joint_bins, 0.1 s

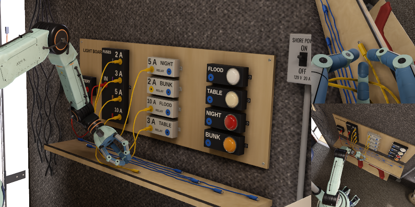R joints -30 54 88 108 -59 145, 539 124 47, 40 -65 -64, -34 55 -76, 14, tips 0 -15 147, 13 8 146, -13 8 147. Torso joints 246. Base. Camera -320 -1475 583, 52 84 -18, 85 -52 2

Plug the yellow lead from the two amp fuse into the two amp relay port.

127 131 121 134 125 124 26 128 128 128 128 128 128 128 128 128 128 128 128 128
